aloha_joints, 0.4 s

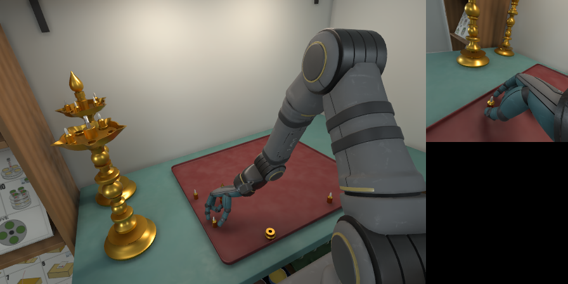R joints 27 35 15 123 76 41 -98, 423 80 886, -25 51 -82, 90 44 0, 17, tips 12 19 105, 12 60 105, 5 36 62. Torso joints 587. Base. Camera -21 240 1378, 82 -33 -47, -42 -90 -10
[0.471, 0.613, 0.260, 2.144, 1.334, 0.709, -1.705, 0.21, 0.012, 0.019, 0.105, 0.012, 0.060, 0.105, 0.005, 0.036, 0.062, 0.587, 0.000, 0.000, 0.000]

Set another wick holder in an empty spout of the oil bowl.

[0.470, 0.618, 0.263, 2.147, 1.343, 0.701, -1.715, 0.12, 0.012, 0.025, 0.105, 0.012, 0.055, 0.105, 0.005, 0.036, 0.062, 0.587, 0.000, 0.000, 0.000]
